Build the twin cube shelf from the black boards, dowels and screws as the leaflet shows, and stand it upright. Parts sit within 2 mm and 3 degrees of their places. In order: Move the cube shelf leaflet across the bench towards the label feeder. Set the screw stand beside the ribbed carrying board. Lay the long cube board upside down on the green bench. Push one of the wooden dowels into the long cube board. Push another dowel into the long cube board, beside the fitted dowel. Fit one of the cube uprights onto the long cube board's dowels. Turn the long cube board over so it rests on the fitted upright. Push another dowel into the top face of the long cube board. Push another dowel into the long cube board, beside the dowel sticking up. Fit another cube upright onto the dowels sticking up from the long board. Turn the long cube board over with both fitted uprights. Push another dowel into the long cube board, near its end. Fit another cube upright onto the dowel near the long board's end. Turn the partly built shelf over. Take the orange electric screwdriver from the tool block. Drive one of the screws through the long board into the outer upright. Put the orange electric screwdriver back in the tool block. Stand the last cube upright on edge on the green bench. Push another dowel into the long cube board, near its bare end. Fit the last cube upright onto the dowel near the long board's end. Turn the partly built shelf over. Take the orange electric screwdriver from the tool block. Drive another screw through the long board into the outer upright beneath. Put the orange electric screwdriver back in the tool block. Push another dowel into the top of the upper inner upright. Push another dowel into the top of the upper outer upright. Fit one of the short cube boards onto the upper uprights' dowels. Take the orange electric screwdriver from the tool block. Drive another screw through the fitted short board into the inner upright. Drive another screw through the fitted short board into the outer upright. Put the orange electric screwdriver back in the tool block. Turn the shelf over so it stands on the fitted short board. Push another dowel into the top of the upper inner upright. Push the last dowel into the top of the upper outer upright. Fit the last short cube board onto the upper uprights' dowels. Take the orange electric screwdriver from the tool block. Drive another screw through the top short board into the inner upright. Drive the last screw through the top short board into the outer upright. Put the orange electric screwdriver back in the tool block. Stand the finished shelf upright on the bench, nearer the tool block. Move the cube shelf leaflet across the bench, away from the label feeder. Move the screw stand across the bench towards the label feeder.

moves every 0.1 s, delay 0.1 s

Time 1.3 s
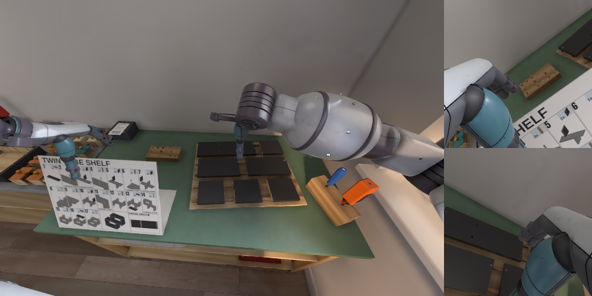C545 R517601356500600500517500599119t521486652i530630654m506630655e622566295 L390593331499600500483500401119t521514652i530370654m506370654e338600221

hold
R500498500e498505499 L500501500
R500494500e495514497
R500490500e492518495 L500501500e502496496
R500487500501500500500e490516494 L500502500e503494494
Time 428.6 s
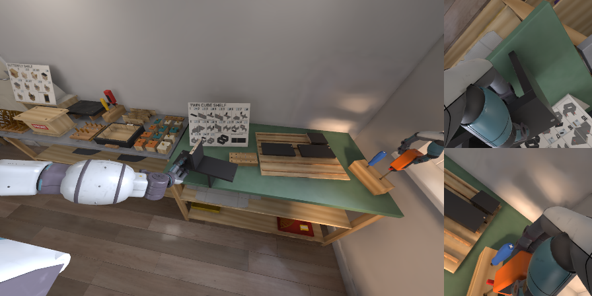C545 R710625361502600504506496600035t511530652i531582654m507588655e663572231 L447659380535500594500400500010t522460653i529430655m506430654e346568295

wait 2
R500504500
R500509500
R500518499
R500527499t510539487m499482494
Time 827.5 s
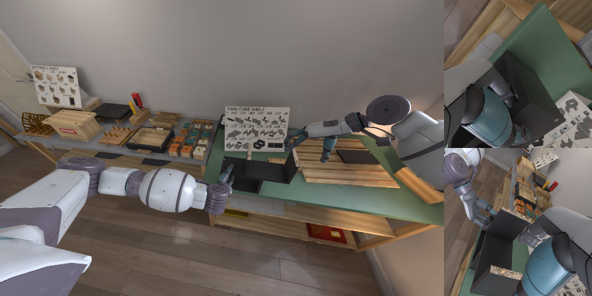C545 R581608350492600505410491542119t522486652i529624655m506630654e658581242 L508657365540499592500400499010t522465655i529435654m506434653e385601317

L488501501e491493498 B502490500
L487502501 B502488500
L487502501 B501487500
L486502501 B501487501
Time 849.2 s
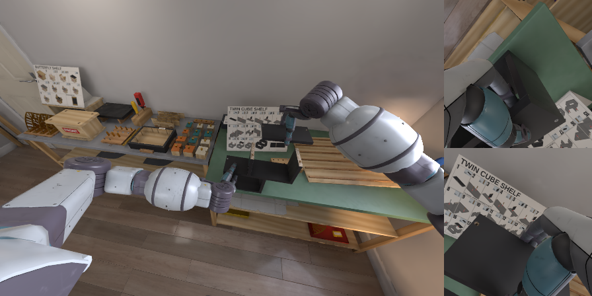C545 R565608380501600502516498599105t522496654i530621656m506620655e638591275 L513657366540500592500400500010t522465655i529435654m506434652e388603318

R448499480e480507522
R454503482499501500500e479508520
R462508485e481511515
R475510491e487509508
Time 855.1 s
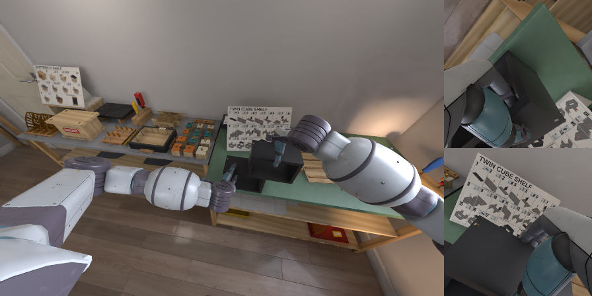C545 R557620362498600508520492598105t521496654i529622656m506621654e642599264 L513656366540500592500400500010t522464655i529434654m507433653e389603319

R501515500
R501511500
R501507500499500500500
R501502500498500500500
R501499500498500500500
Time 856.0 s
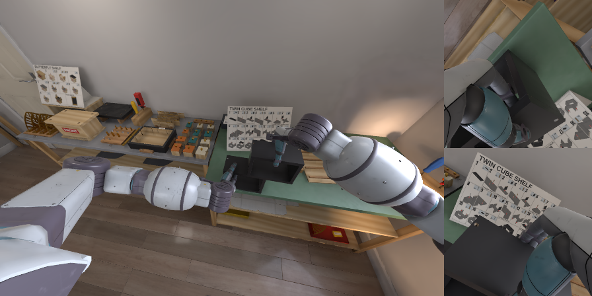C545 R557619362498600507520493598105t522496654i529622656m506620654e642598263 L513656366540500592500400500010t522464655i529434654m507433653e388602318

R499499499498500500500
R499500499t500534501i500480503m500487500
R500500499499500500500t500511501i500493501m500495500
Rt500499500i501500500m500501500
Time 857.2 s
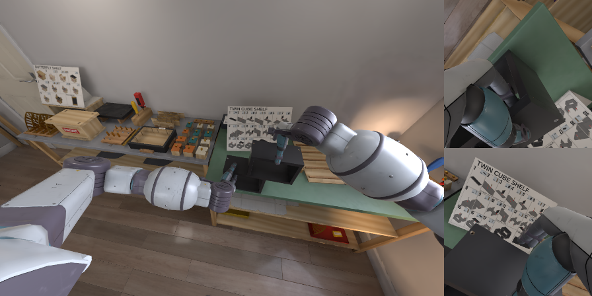C545 R558611362498600507520493598119t522486652i529624655m506630654e642595266 L513656366540500592500400500010t522464655i529434654m507433653e388603318

R500478500
R500485500i500503499
R500492500
hold
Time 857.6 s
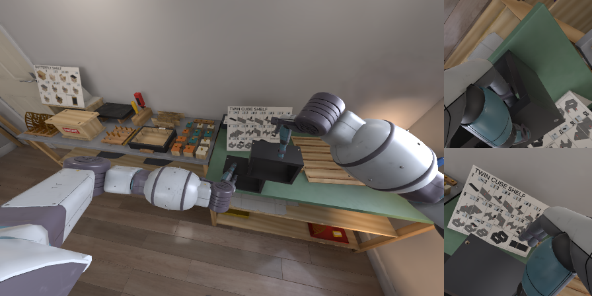C545 R558604362498600507520494598119t521486652i530630654m506630654e642592269 L513656366540500592500400500010t522464655i529434654m507433653e388603318

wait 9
L500500500
L499500500 B500499500
L498500500 B500497500
L497499500 B500496500
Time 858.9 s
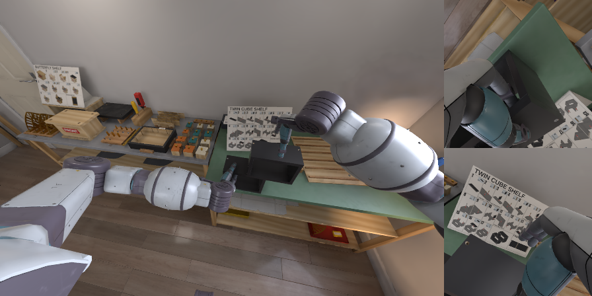C545 R558604362498600507520494598119t521486652i530630654m506630654e642592269 L512656366540500592500400500010t522464655i529434654m507433653e388603318

L496499501 B500495500
L495500501 B500495500
L494500501 B500494500
L493500501 B500493500
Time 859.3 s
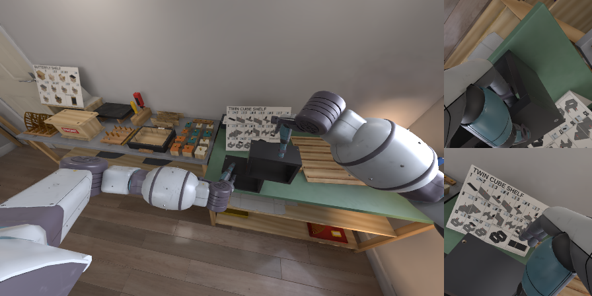C545 R558604362498600507520494598119t521486652i530630654m506630654e642592269 L511656366540500592500400500010t522464655i529434654m507433653e386602318

L492499502 B500492500
L491499502 B500491500
L491499501 B500490500
L489499501 B500489500
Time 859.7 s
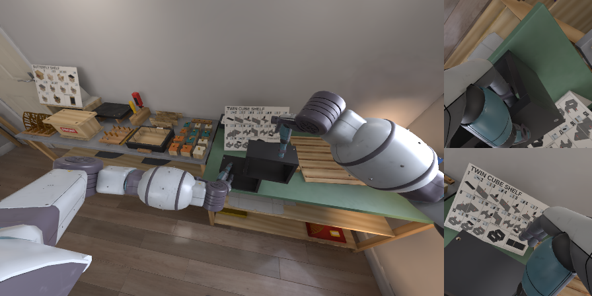C545 R558604362498600507520494598119t521486652i530630654m506630654e642592269 L507656367540500592500400500010t522464655i529434654m507433653e383601316

L489499502 B500488500
L488500502 B500488500
L487500502 B500487500
L487500502 B500486500
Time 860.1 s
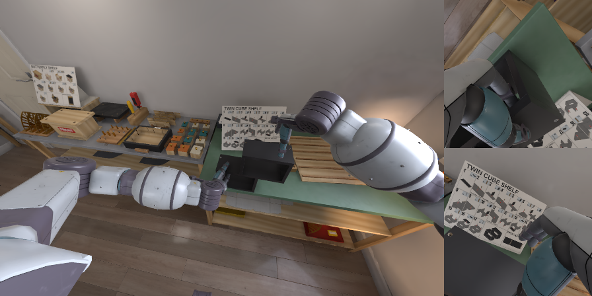C545 R558604362498600507520494598119t521486652i530630654m506630654e642592269 L503656368540500592500400500010t522464655i529434654m507433653e379599315

L486499502 B500485500
L486499502 B500485500
L485500503 B500485500
L484500503 B500484500
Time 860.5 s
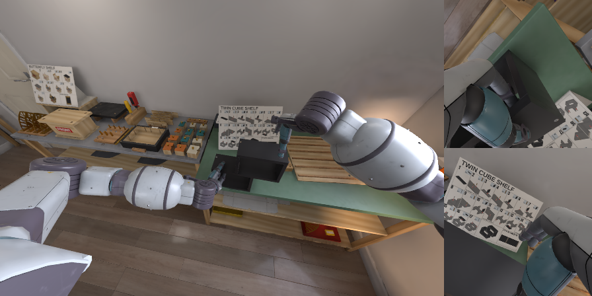C545 R558604362498600507520494598119t521486652i530630654m506630654e642592269 L497656368540500592500400500010t522464655i529434654m507433653e374596312

L483500503 B500484501
L484499503 B500483501
L483499503 B500483500
L482499503 B500482500
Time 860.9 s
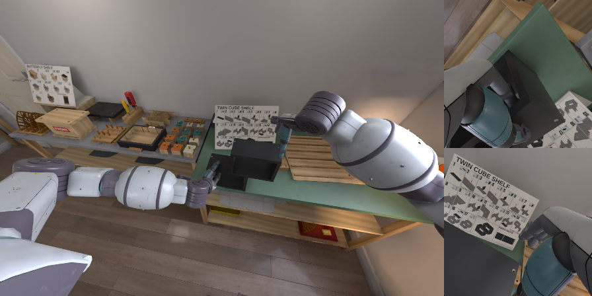C545 R558604362498600507520494598119t521486652i530630654m506630654e643592269 L490656370540500592500400500010t522464655i529434654m507433653e368593308

L482499503 B500482500
L482499503e487489493 B500482500
L482499503 B500482500
L482499503 B500482500
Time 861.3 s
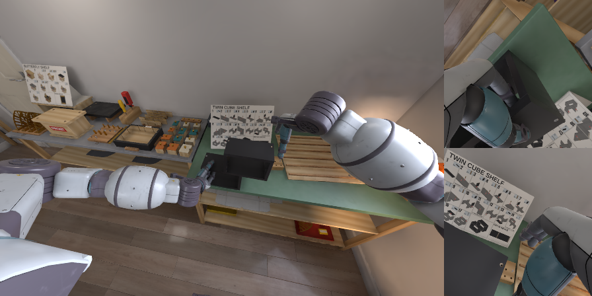C545 R558604362498600507520494598119t521486652i530630654m506630654e642592269 L483656371540500592500400500010t522464655i529434654m507433653e363590305

L482500503 B500481500
L482499503 B500481500
L483499503 B500482500
L483499503 B500482500
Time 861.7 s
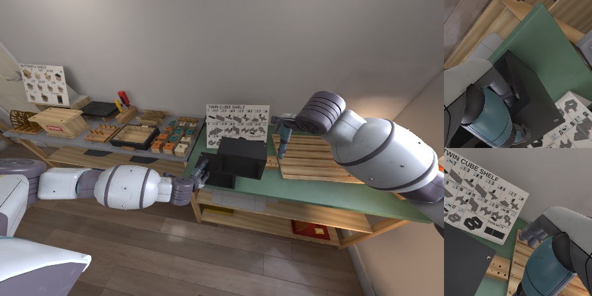C545 R558605362498600507520494598119t521486652i530630654m506630654e643592269 L475656372540500592500400500010t522464655i529434654m507433653e357585301

R499500500 L482500504 B500482500
L482500503 B500482500
L483500503 B500483500
L484499503 B500483500
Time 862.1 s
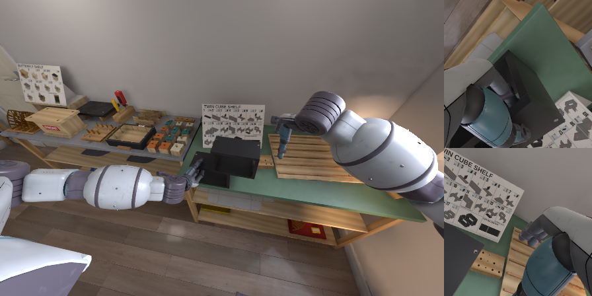C545 R558605362498600507520494598119t521486652i530630654m506630654e642592269 L468656374540500592500400500010t522464655i529434654m507433653e353583298

L484500503 B500483501
L484499503 B500483501
L484500503 B500484500
L485499503 B500485500
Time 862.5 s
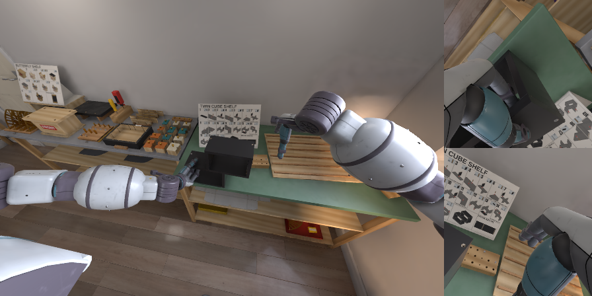C545 R558605362498600507520494598119t521486652i530630654m506630654e642592269 L462656375540500592500400500010t522464655i529434654m507433653e349580294

L485500502 B500485500
L486500502 B500486500
L487499502 B500486500
L487499502 B500487500
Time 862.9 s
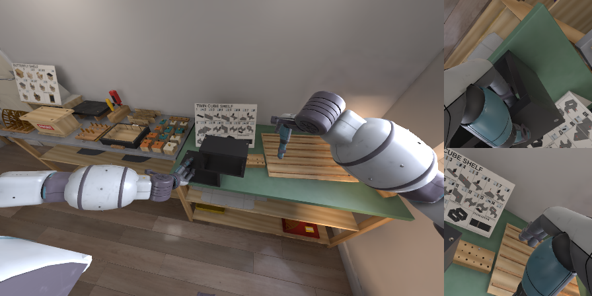C545 R558605362498600507520494598119t521486652i530630654m506630654e643592269 L455656376540500592500400500010t522464655i529434654m507433653e346576289

L488500502 B500488500
L489500502 B500489500
L490499502 B500490500
L491499502 B500490500
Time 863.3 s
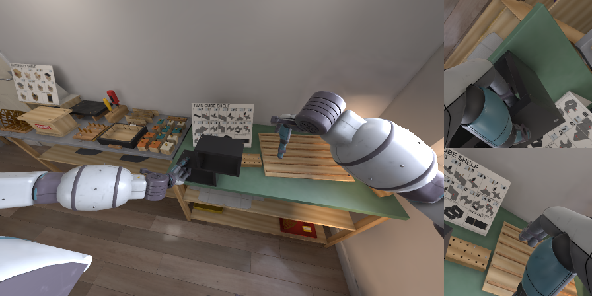C545 R558605362498600507520494598119t521486652i530630654m506630654e642592269 L450656377540500592500400500010t522464655i529434654m507433653e343575288

L491500502 B500491500
L492500501 B500492500
L493499501 B500493500
L494499501 B500494500
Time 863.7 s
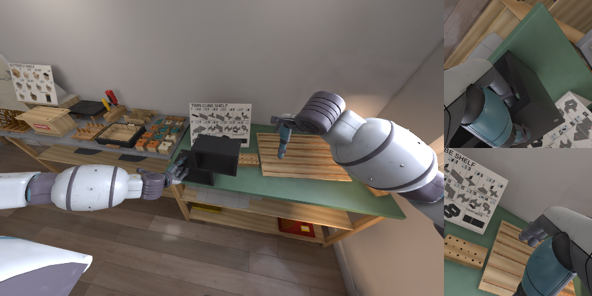C545 R557605362498600507520494598119t521486652i530630654m506630654e642592269 L447656377540500592500400500010t522464655i529434654m507433653e342573286

L495500501 B500495500
L496500501 B500496500
B500497500
L498499500 B500498500
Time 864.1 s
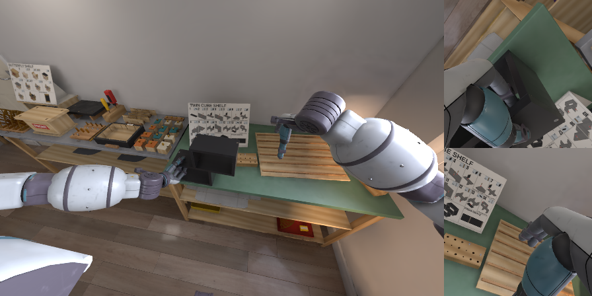C545 R558605362498600507520494598119t521486652i530630654m506630654e642592269 L445656378540500592500400500010t522464655i529434654m507433653e341572284

hold
hold
hold
L500500500
R501500500t500508502i500498501m500498500
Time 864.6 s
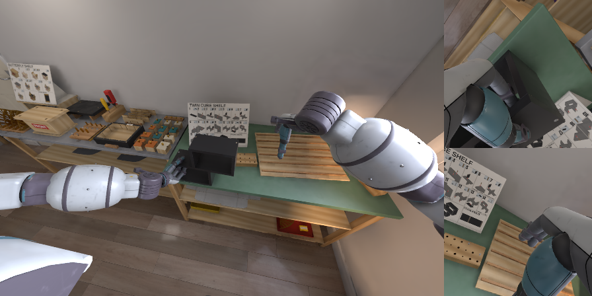C545 R558605362498600507520494598119t521486652i530630654m506630654e642592269 L444656378540500592500400500010t522464655i529434654m507433653e341572284

R507501500t500512502i500495501m500494500 L501500499
R514502499500499500500t500514501i500492501m500491500 L502500499
R526502499500498500500t500513500i500490500m500489500
R538502499500497500500t500510500i500490500m500489500
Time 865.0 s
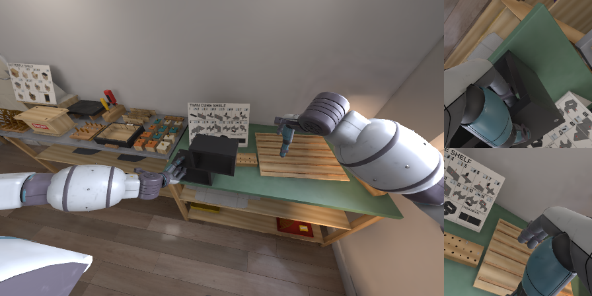C545 R561605362498600507519494598103t521499653i530623655m506623654e644592267 L445656378540500592500400500010t522464655i529434654m507433653e341572284

R548503499500497500500t500510500i500490500m500489500
R553505499499497500500t500508500i500490500m500489500
R555505499499497500500t500507500i500489500m500489500e525479458
R555505499500496500500i500490500m500495500e522477459
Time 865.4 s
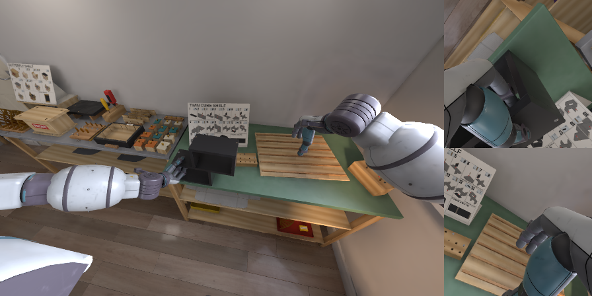C545 R581607362498600505515495599078t521511653i530609655m506609654e653586253 L444656378540500592500400500010t522464655i529434654m507433653e341572284

R555504499500496500500t500503500i500496500m500495500e519477461
R555505499500496500500t500499500i501500500m500499500
R555504499500496500500t501510500i500494500m500495500
R554505499500497500500t500501500i500498500m500499500
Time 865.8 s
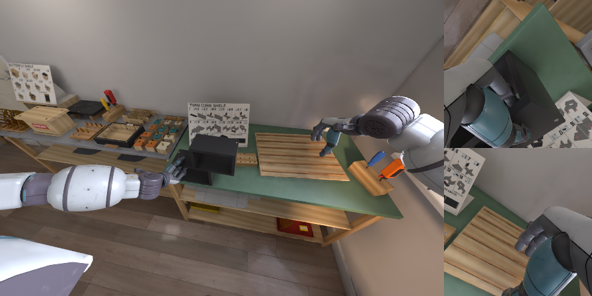C545 R603609361498600505509495599070t521513653i530603655m506604654e661578237 L444656378540500592500400500010t522464655i529434654m507433653e341572284

R554505499500497500500t500506500i500495500m500497500
R554505499500496500500t500497500i500501500m500499500
R555505499500496500500
R555505499500497499500t500497500
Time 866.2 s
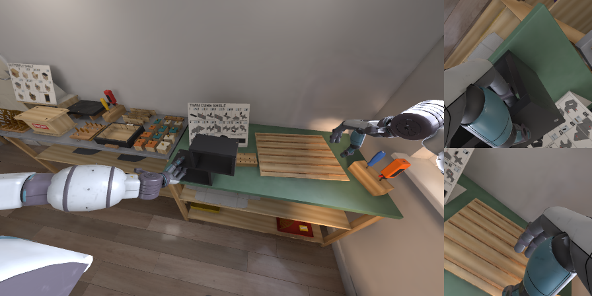C545 R625611361498600504503496600062t522518653i530599655m506601654e665570226 L444656378540500592500400500010t522464655i529434654m507433653e341572284

R555505499499497499500
R554505499499496500500
R555505499500496500500
R555505499500497499500e502493495
